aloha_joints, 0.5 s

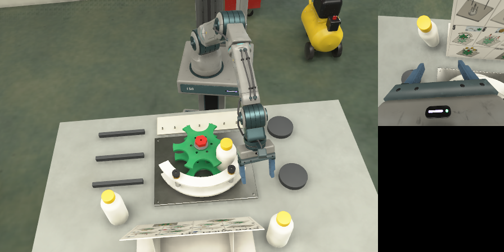R joints -28 40 -13 70 12 46 -7, 723 250 210, 39 15 -91, 35 -94 0, 86. Torso joints 549. Base. Camera 1331 177 1259, -60 -14 -79, -14 99 -7
[-0.493, 0.706, -0.231, 1.218, 0.211, 0.805, -0.120, 0.78, 0.549, 0.000, 0.000, 0.000]

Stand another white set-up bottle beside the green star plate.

[-0.517, 0.941, -0.238, 0.908, 0.222, 0.591, -0.033, 0.78, 0.549, 0.000, 0.000, 0.000]
